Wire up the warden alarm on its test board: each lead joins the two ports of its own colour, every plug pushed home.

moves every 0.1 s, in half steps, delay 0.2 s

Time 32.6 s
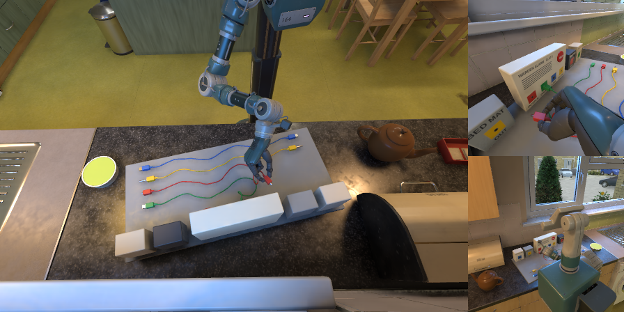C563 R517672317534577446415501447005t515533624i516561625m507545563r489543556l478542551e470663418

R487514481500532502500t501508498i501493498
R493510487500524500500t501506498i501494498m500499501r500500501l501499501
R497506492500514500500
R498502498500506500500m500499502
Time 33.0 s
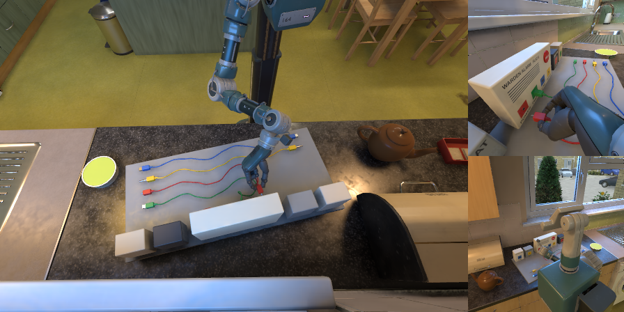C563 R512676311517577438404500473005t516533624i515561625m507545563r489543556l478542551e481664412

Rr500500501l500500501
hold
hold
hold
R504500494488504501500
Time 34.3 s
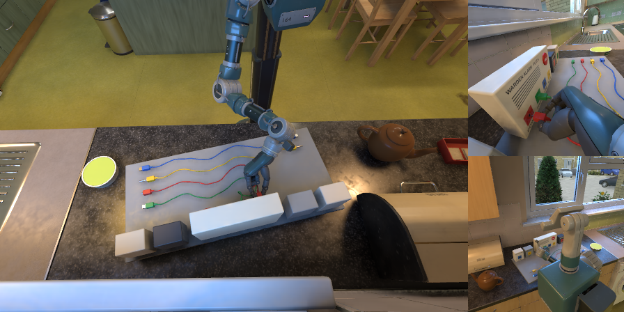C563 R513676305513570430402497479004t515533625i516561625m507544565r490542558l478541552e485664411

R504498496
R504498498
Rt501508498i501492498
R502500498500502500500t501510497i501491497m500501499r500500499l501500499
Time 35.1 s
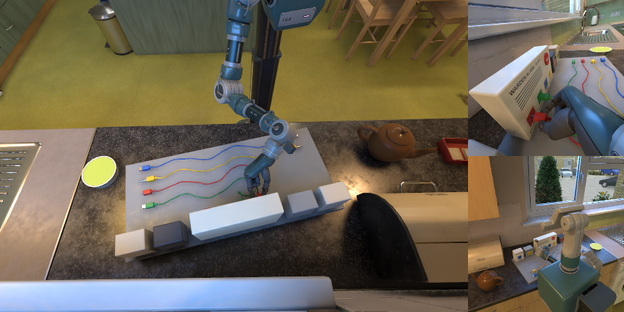C563 R513676304512570430402497480004t514534624i516561625m507545564r490542557l479541552e487664410

hold
Rt502514495i502485495
Rl500501499
R504498502t503517494i503481493
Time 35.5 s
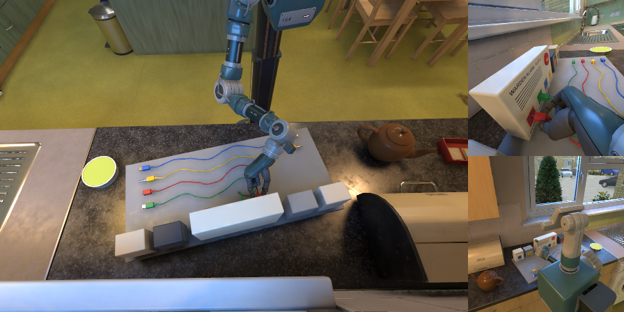C563 R513676304512570430402497480004t514534624i515561626m507545563r490543556l479541551e487664410

Rt504527488i505472487m500500501l500500501
R506498504t505532486i507468484l500499500
R508498501500500498500t505532485e498496496
R508498497
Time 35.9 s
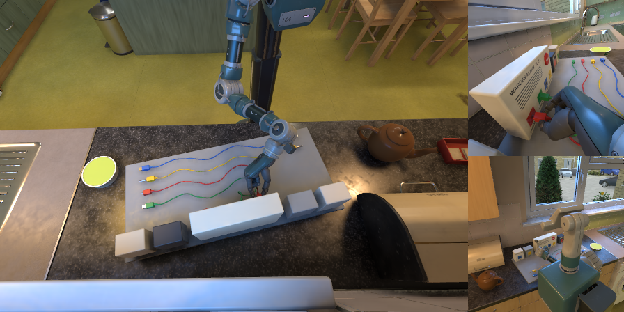C563 R513676304512570430402497480003t514535624i516561625m507545563r490543556l478542551e487664410

R509498493500502496500t504529487i506470486m499500499l500501500
R511500489t505532485i507467484
R511498487500502498500
R511498487500502498500i507467483
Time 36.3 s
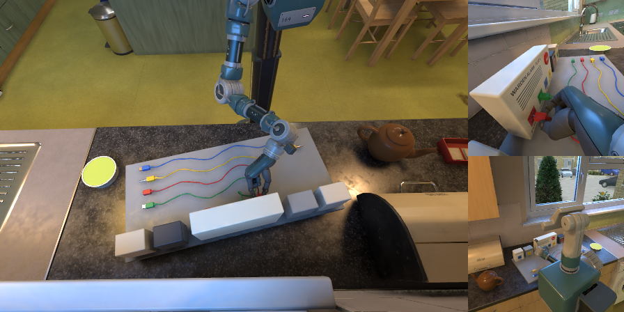C563 R514676304512570430402499482002t514536624i515561625m506545563r490543556l478542551e487663409

R513500485498502496500i507466483
R515500483498502496500
R513500485
hold
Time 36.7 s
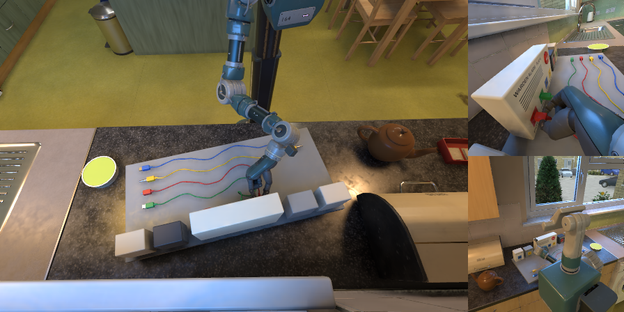C563 R514676302511570430401501485002t514536624i515561626m506545563r490543556l478542551e490663407

hold
R513500487498498498500
R517500483
R517500483498498498500
R513500487
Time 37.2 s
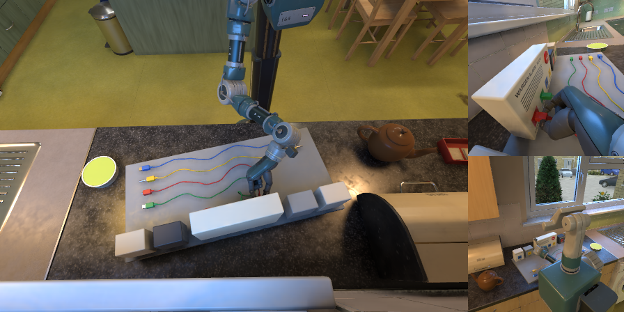C563 R514676302511571430401501486002t513537623i515562626m506545563r490543556l478542551e491662406

R506500496498494502500
R500502504498488506500
R497500510497488508500
R497500514500492506500t506529486i507465483
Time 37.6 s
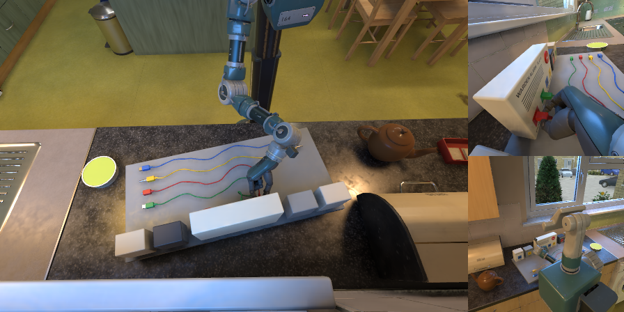C563 R515676302511570430401501485001t512538623i515563626m506545563r490543556l478542551e491663407

R497500514500496504500t504521491i505474489m500500502r500499502l501499502
Rt501502498i501492496m500498507r500498506l501499503
Rt500489500i500505499m500499508r500499506l501497507
R499498508t499488501i500508500r500499504l500499504
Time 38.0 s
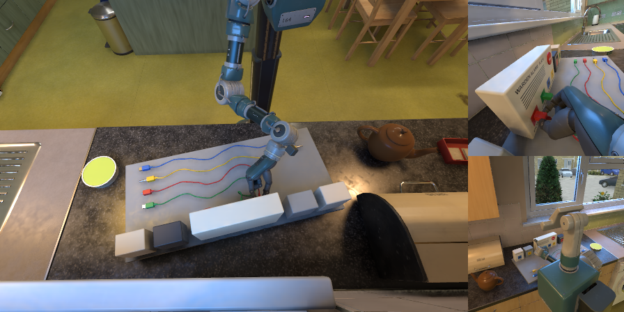C563 R514676303513570430402497479002t515537624i515562626m506545563r490543557l478542551e487663409

Rt499488501i500509501m500500503r500500502
Rt500495501i500504501m500500502r500500502l500500502
Rt500499500m500500502r500500502
Rm500500502r500500502
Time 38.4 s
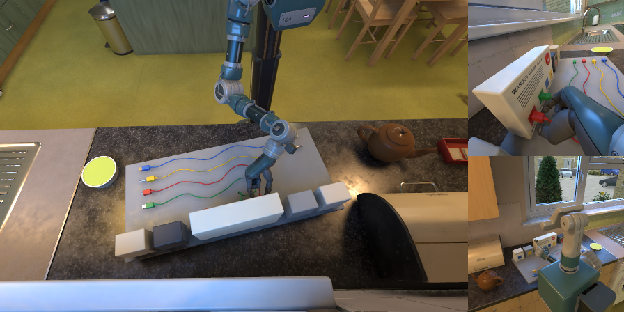C563 R514676304512570430402497479018t515524624i515570626m506544571r490541563l478540557e487664409

Rt500501500m500500502l501500501
Rm500500502r500499501
R502496504r500499501
R501492508
R501484514500498500500l500499500
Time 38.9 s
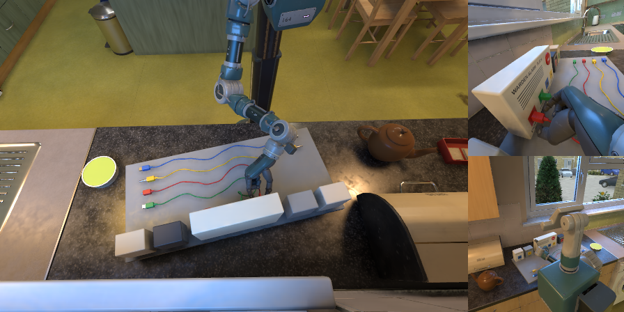C563 R514676304512570430402497479018t515524624i515570626m506543574r490541565l479540559e487664409

R500470526500492500500e474496506
R503458538500482502500
R510456553502464504500
R520460564504448504500
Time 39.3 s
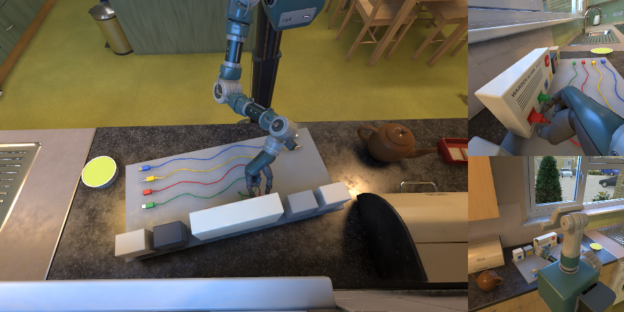C563 R514673306514570430403497477018t515524624i515570626m506543574r490540566l479539559e484663410

R529468568504442504500
R535478571504440504500e415476536
R539490569504440504500e415468534
R543500567504440502500e422464531
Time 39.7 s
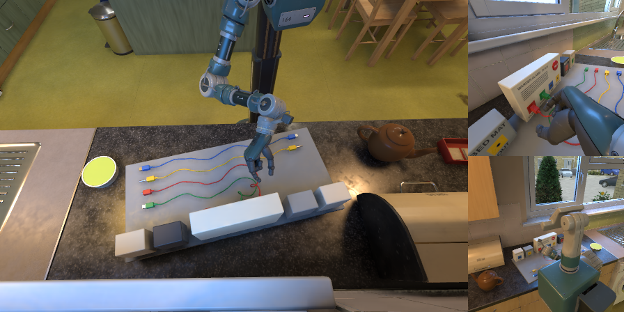C563 R518665319534572440416496446018t515524624i515570626m506543574r490540566l479539559e469662418

R546508565504440502500e428460527
R544514565504440502500e433454519
R544520563504440502500
R542526559504440504500
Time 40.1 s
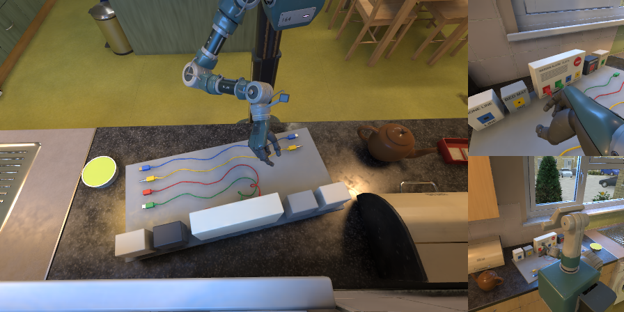C563 R527664334554575462447496415018t515524624i515570626m506543574r490540566l479539559e453655424

R538530553504440504500
R533534544504442502500
R526532534504448502500
R518528525504458502500
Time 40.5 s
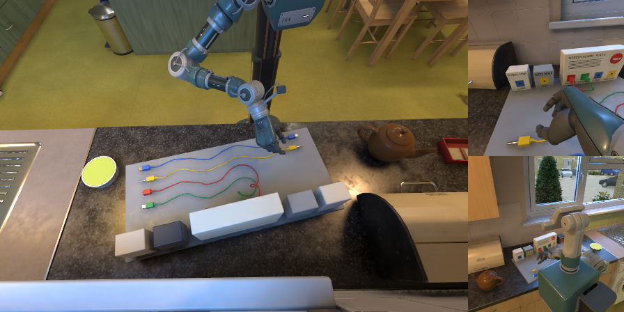C563 R536670347563577491489497401018t515524624i515570626m506543574r490540566l479539559e442645425

R511518515502472502500
R507512509500482500500
hold
hold
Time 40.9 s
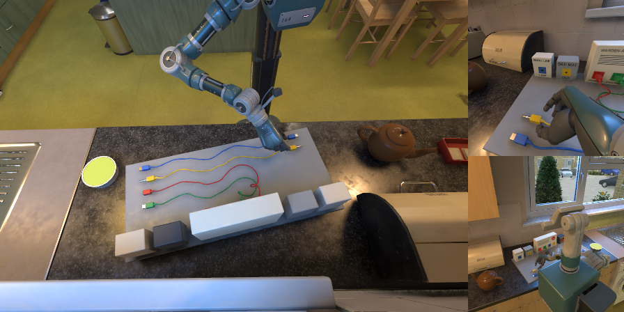C563 R541676354561578512520500402018t515524624i515570626m506543574r490540566l479539559e439638421

hold
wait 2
R506504500
R512508497
R518518495
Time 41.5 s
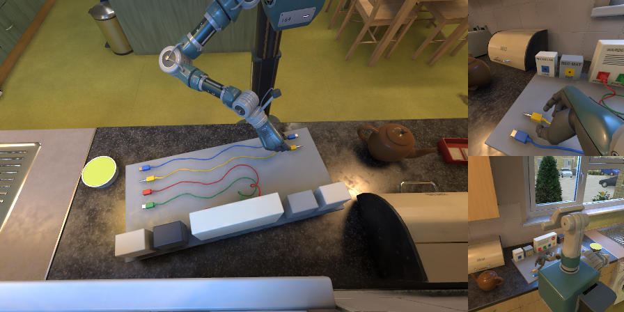C563 R541676354561578515524500403018t515524624i515570626m506543574r490540566l479539559e439637420

R520526497
R516526501
R510520503t500503500i500495500
R504514502t500505500i500493500
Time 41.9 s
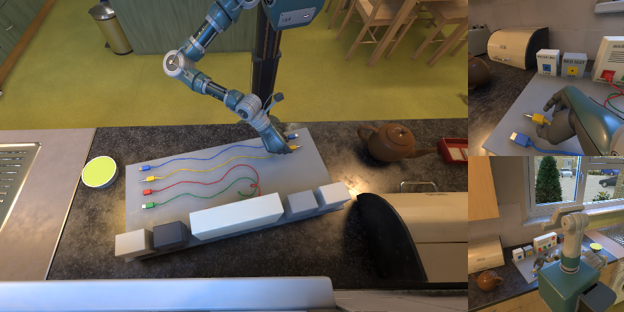C563 R545681353561578515524500403018t515524624i515570626m506543574r490540566l479539559e443642419

R504508502t500505500i500493500
R504504502t500505500i500493500
Rt500504500i501493500
Rt500504500i501492500
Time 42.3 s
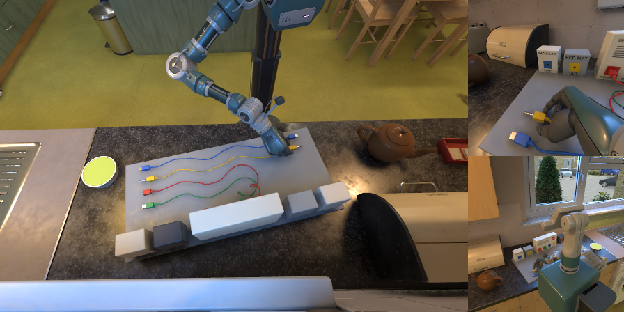C563 R545684353561578515524500403010t515528624i516564626m506543574r490540566l479539559e443643420

Rt499501500i500496499
Rt500506498i501492497m500500499r500500499
Rt501512496i502487495m500500497r500500497l501501498
R502498504502502500500t502516495i503485494
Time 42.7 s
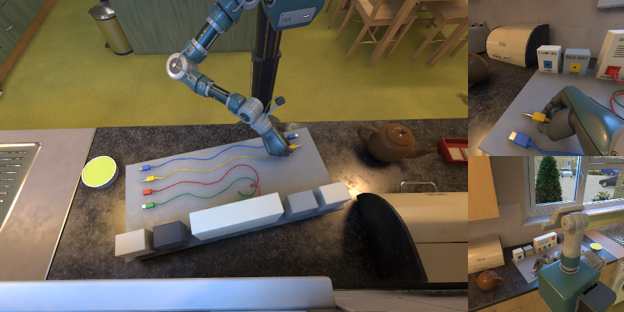C563 R545684353561578514524499403006t515531625i516559627m506544574r490540566l479539559e444643420

R502494504502508500500m500500497r500500497l501501497
R502488502500518502500t501516495i502485494m500500497r500500497
R502476500500534502500i501485495m500500497l500500498
R500466496500548500500t502515496m500500497r500500497l500500498
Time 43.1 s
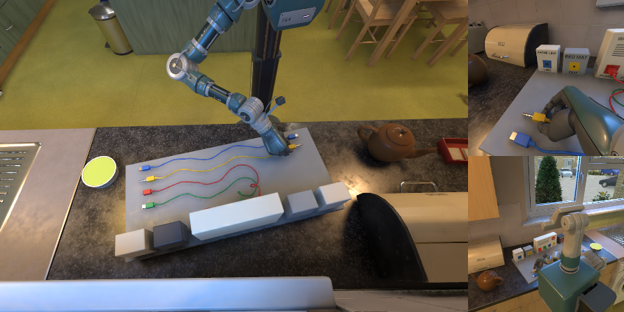C563 R545684353561578514521501402005t515531624i517558626m506544571r490540563l479540557e444644420

R497458484498556500500
R494456470498560500500m500500497r500501497l500501498
R491462457500560500500e569548493
R491470451500558500500t502516495m500500497r500501498l500501498e576540479
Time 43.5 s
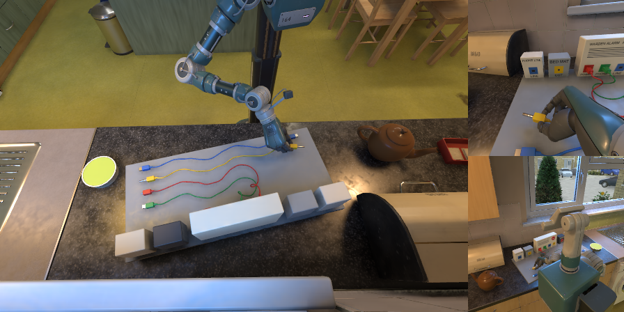C563 R545677351562578494490500401005t515531624i516558626m506544568r490540560l479540554e450653426

R492482447500558502500e584538474
R492492443500558502500m500501497r500501498l500501498e590534472
R494500443500558500500e592526470
R498508444500560500500e593518466
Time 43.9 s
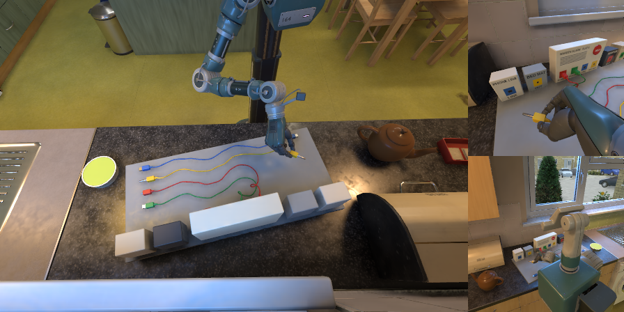C563 R542671338552578466444501417005t515532624i516558626m506544564r490541557l478541552e471665421

R500514448500560502500t502515495r499501499
R503516454500556502500
R505516462498550500500
R504514472498542500500
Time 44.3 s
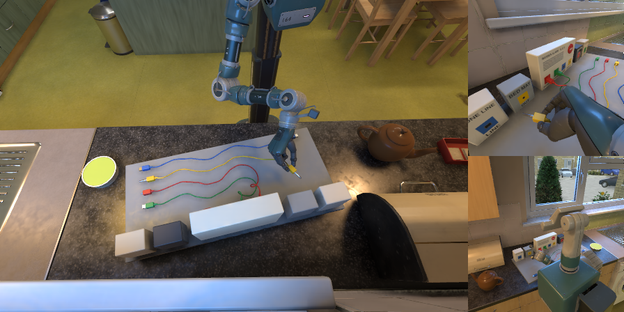C563 R540672327535578449417501444005t515532624i516558626m506545563r490542556l478542551e486667416

R503510484500530502500
R503506492500518502500
R502502496500508500500
hold
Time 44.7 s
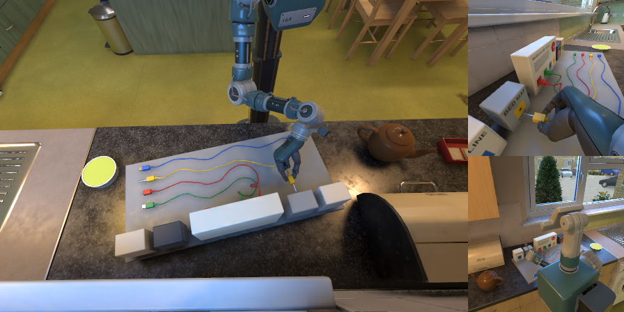C563 R540676320517578440404500472005t515532624i516558626m506545563r490542556l478542551e501667412

hold
hold
hold
R500498500500504502500
R498496496498506504500
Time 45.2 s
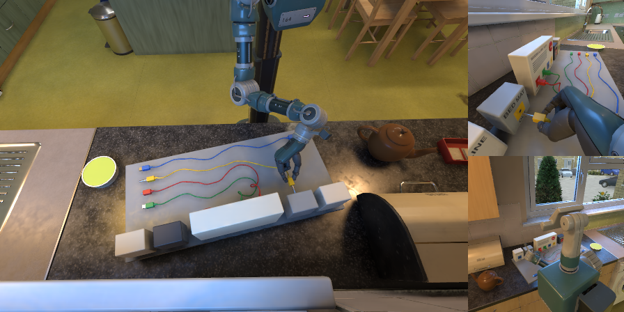C563 R540676319515578440403500476005t515532624i516558626m506545563r490542556l478542551e503666411

R500496494498504504500
R502498494
R504498494e499492490
R504498494
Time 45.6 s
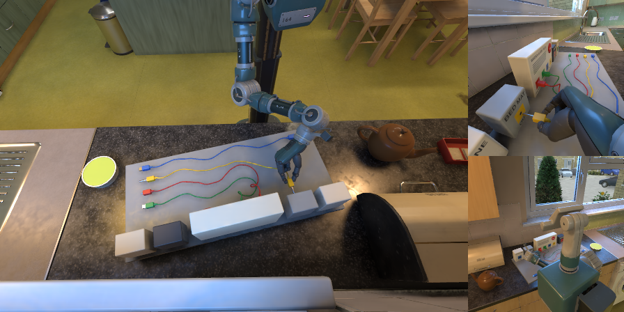C563 R540676317512578439402498479005t515532624i516558626m506545563r490542556l478542551e504666410

R502500494
R504500494
R505498492
R505498490
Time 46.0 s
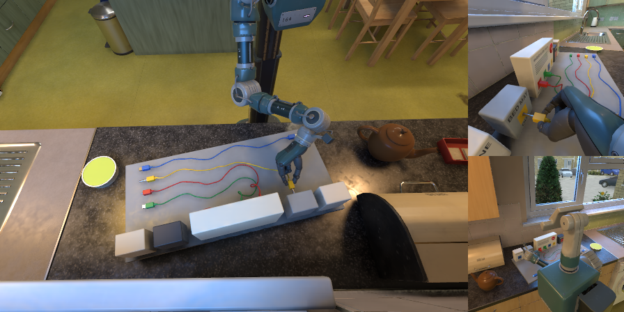C563 R540676316512578439402498478005t515532624i516558626m506545563r490542556l478542551e504665408

hold
hold
hold
hold
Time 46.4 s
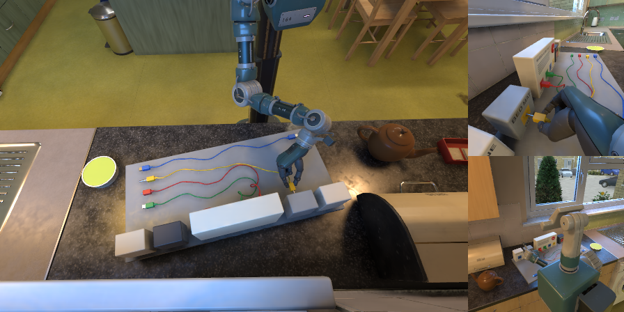C563 R540676314512578439402498479005t515532624i516558626m506545563r490542556l478542551e505664407

hold
R504498494t504525491i505475489m500500501r500500501l501500501
R505498488t506537482i508464479
R507498486t507540479i509461476
R507500486500502498500t508540479i509460476r500501500
R507500486m500500499r500501499l500500499
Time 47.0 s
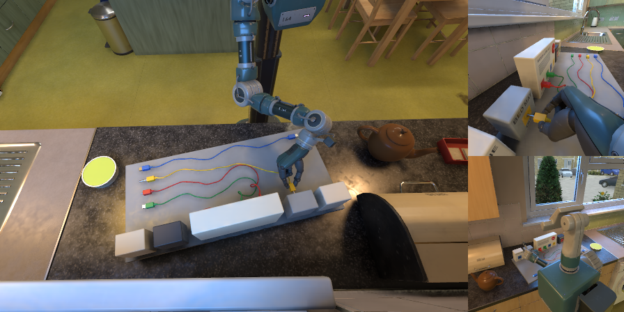C563 R541676313512578439402498479004t514533624i516558626m506545564r490542557l478542552e506663406

R507498490500502498500
R507498488498504496500i509460475
R509498487498504496500
R509500485498504496500
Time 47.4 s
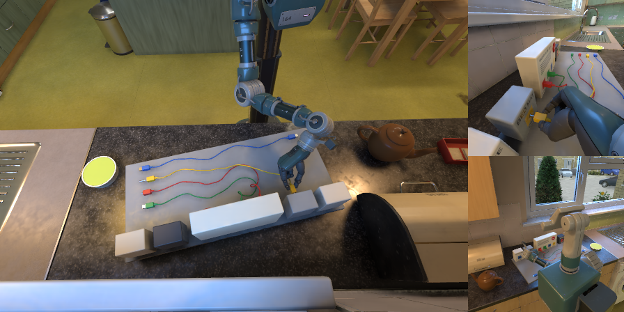C563 R541676312511579439402499481003t514534624i516559626m507545563r490543556l478542551e508662405

R511500483
R511498483500502496500t507538480i509458475
R511498479500504496500
R514500477
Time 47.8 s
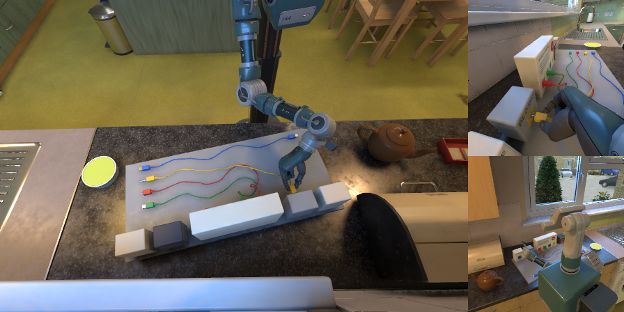C563 R542676311511579439401501484002t512535623i515560626m507545563r490543556l478542551e510662405

R513500479
R513502479
R514502477
Rt513534482
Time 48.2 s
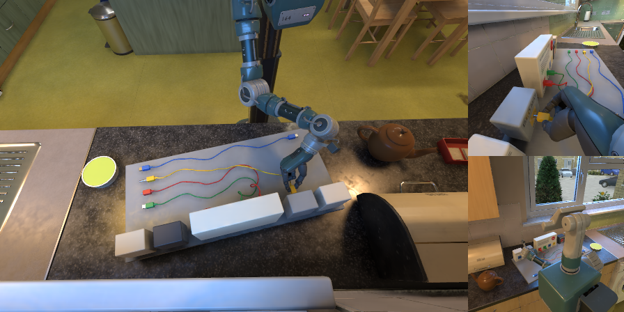C563 R543675310510579439401503487001t507538622i515562626m507545563r490543556l478542551e512660403

hold
hold
hold
hold
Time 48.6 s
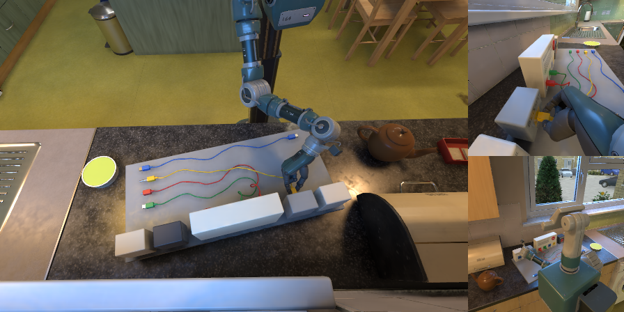C563 R543676308510579439401503487000t507538622i515563627m507545563r490543556l478542551e513659402

R504502498498494500500t513538478i511451468
R500500500498492502500t513539477i511450467
R502500498
R504500494500500498500
R507500490500502498500
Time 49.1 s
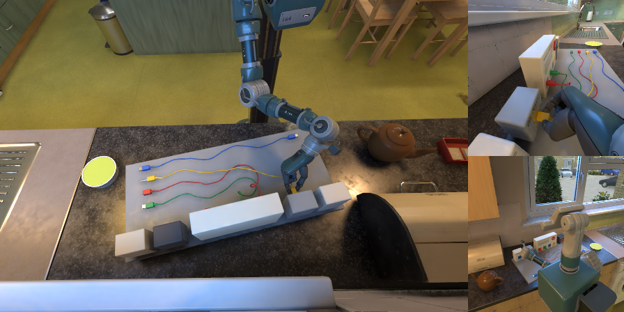C563 R543676308512578439401502484000t508538622i515562626m507545563r490543556l478542551e512660403

R509500487500502498500
R509500485
R511502483t513537478i512448466
R511502481
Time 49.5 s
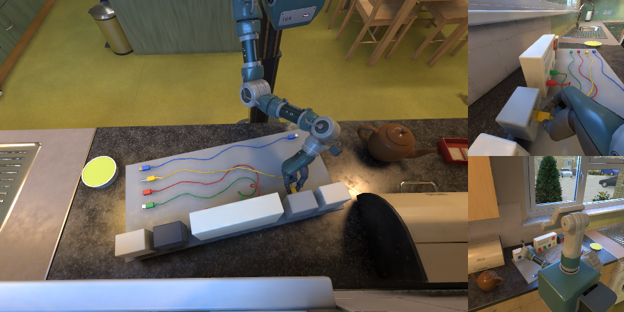C563 R544675308511579439401503486000t507540621i515564626m507545563r490543556l478542551e513659402

R511502479
hold
R509502481
hold
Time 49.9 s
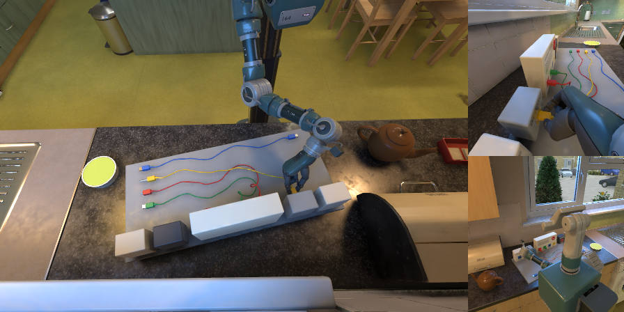C563 R544675307511579439401503487000t506542620i515565626m507545563r490543556l478542551e514658401

hold
R498502494496492504500
R488502505496486506500
R485502511497486508500e459514511
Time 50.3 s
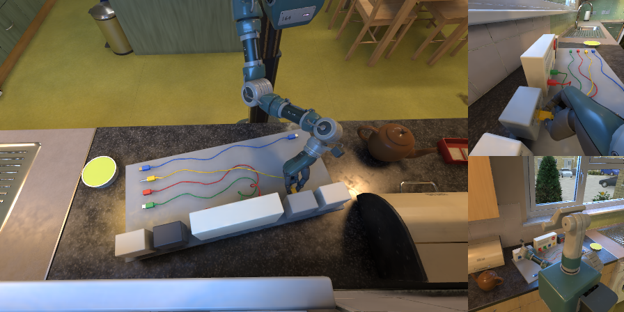C563 R544675307511579439401502486000t506542620i515566626m507545563r490543556l478542551e514659402

R487500511498490506500t510529485i509457479
R489500511t502511496i502484496
R489500511500498502500t498501499i500501500
Rt497502498i499504500
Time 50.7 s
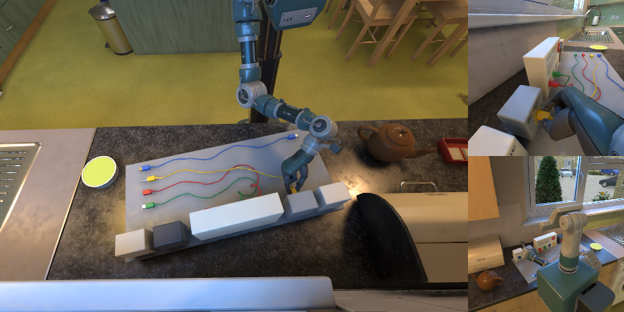C563 R544676308512578438402499479000t509539622i515564626m507545563r490543556l478542551e509661403

R496500506t497503498i499505500
Rt497503498i499505500
Rt500498499i500506500m500500502r500499501l500499501
Rt503492500i500504499r500499502
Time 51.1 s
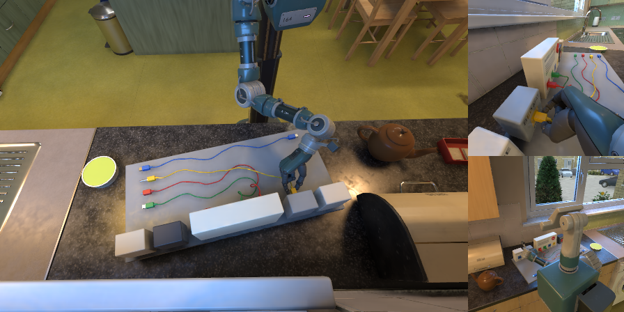C563 R542676309512578439402498478008t508534622i515568626m507545563r490543556l478542551e508661404

Rt506491501i500501499m500498507r500498506l501498505
Rt507491502i500499499m500498508r500499504l501499503
Rt504496502i500498500m500499507r500499507l501499506
Rt501500501m500501505
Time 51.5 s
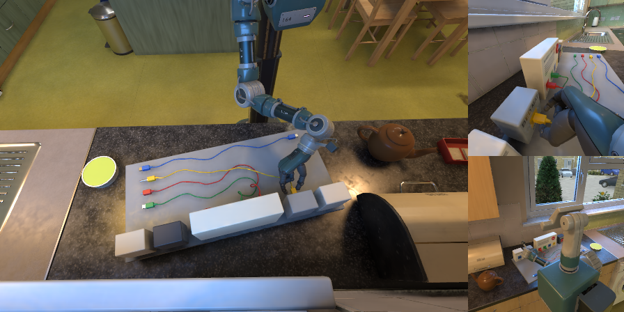C563 R541676309512578439402498479017t513524623i515571625m507543569r490541561l478540555e507661404

Rm500500502r500499504l500499504
Rt500501500m500500502l500500502
R502498502
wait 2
R502492506
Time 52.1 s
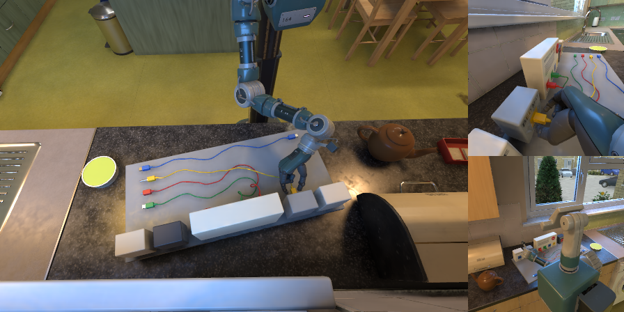C563 R542676309512578439402498478017t515524624i515570626m507543574r490540566l479539560e508661404

R501482514500498500500
R496470528500492500500
R493460542500482500500
R492460558500464500500
R493462568500450502500e415518534
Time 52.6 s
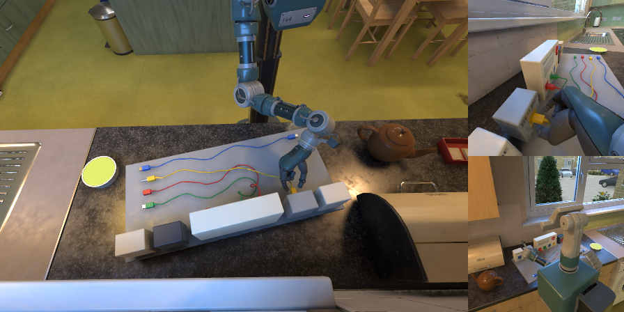C563 R542672312514578439403498476017t515524624i515570626m507543574r490540566l479539560e506662405

R495470576502442502500e403512539
R499480578502440500500e401506543
R500490580500440500500e398498549
R502498580500440500500e396490551
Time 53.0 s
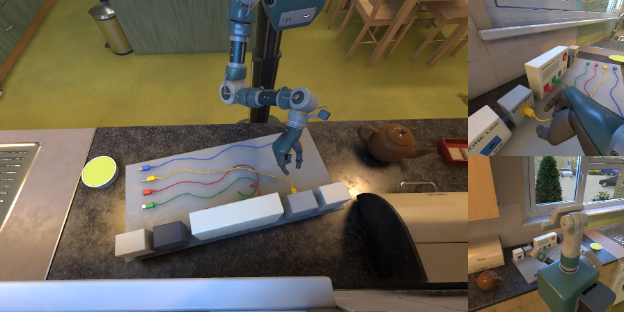C563 R541665325532579447416498446017t515524624i515570626m507543574r490540566l479539560e489666412

R502506580502440500500e396478551
R502514580502440500500e394468549
R503522576502440500500e395456547
R503528572502442498500e399444539
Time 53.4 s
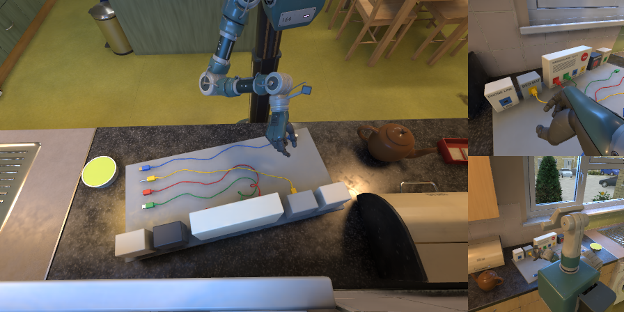C563 R541664343552579467448498415017t515524624i515570626m507543574r490540566l479539560e468664423

R504530564502442498500
R504534556502442500500
R503532542500448500500
R500528530500458498500
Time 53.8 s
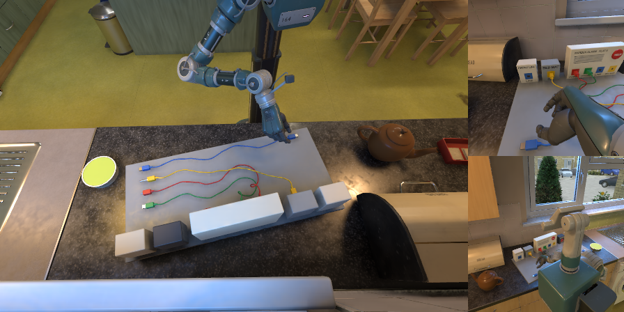C563 R542669359561579493489500401017t515524624i515570626m507543574r490540566l479539560e447653431

R499520520502472498500
R499512512502482500500
R502506506
hold
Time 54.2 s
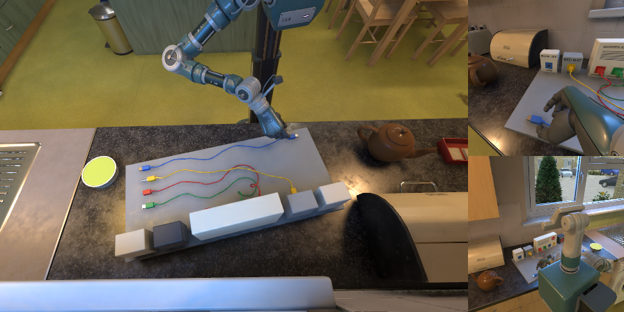C563 R542675367560579513521500402017t515524624i515570626m507543574r490540566l479539560e438642430

hold
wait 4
R500500502
hold
hold
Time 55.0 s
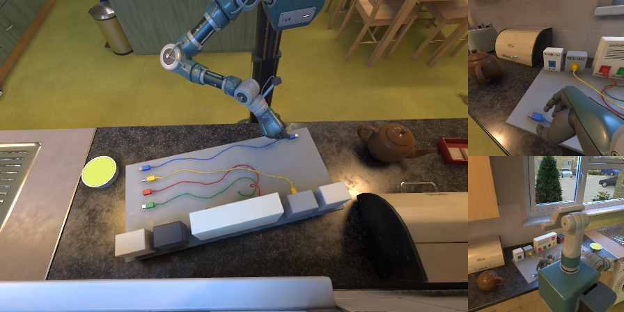C563 R542676367560579515524501403017t515524624i515570626m507543574r490540566l479539560e437640429

hold
R508504499
R514508495498500500500
R518518495
R518526497
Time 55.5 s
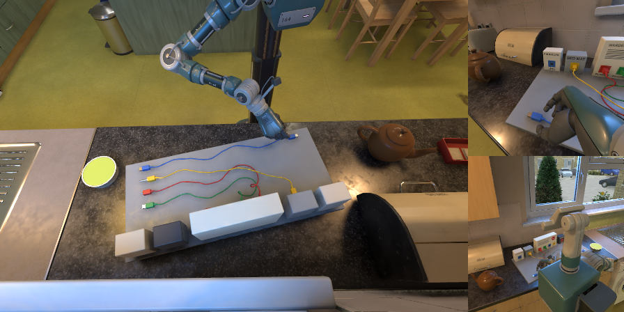C563 R542677367560579515524501403017t515524624i515570626m507543574r490540566l479539560e437641429

R514526499
R510520501500502500500t500502500i500496500
R506514502t500505500i500494500
R504508504i500494500
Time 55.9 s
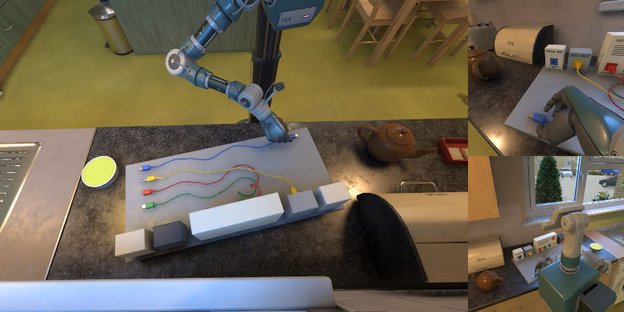C563 R546682366560579515524500403017t515524624i515570626m507543574r490540566l479539560e442646429

Rt500504500i500494500
R502502502t500504500i501494500
R502500502t500504500i501494500
Rt500504500i501493500
